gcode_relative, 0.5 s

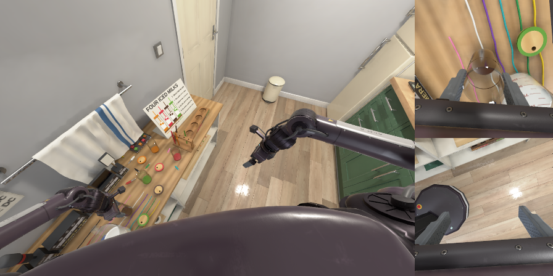R 388 -275 306, 20 16 -97, 64 -77 0, 110. L 313 409 95, 0 0 -100, -87 -50 0, 56. Base. Camera 126 -12 886, 57 -10 -82, -18 -98 0

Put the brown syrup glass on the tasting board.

T2 G91 G1 X0.4 Y0.5 Z82.6 A0.0 B0.0 C0.0 S48.3
